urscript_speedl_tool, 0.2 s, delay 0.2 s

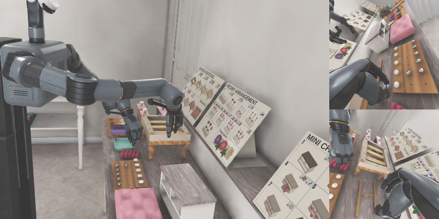R 70 506 1216, 0 100 0, 30 0 95, 42, tips 17 17 124, 26 76 124, 6 76 125, -13 40 66. L -108 641 1371, 7 100 6, -69 0 73, 2, tips 16 -33 123, 25 -59 125, 6 -44 66, -13 -41 58. Base. Camera 759, 3 32 95, 100 -8 0

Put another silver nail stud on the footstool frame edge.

speedl(in_tool([0.000, 0.000, 0.000, 0.00, 0.00, 0.00]), a=5) # right
rq_move(143) # right
set_thumb([0.000, 0.000, 0.000]) # right
set_index([0.000, 0.000, 0.000]) # right
set_middle([0.000, 0.000, 0.000]) # right
set_ring([0.000, 0.000, 0.000]) # right
speedl(in_tool([-0.207, 0.021, -0.122, -0.01, 0.00, -0.12]), a=5) # left
rq_move(255) # left
set_thumb([0.000, 0.000, 0.000]) # left
set_index([0.000, 0.000, 0.000]) # left
set_middle([0.000, -0.005, -0.003]) # left
set_ring([-0.001, -0.006, -0.005]) # left
set_base([0.000, 0.000, 0.00])
